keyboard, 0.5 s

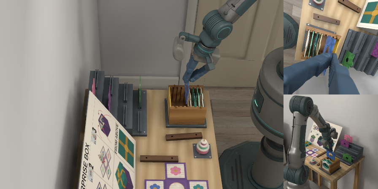R 187 1131 1176, -30 96 0, -96 -30 0, 1. Camera 2122, 2 72 69, 100 -2 0

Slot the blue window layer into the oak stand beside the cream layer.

> f22 w1 l2 x1
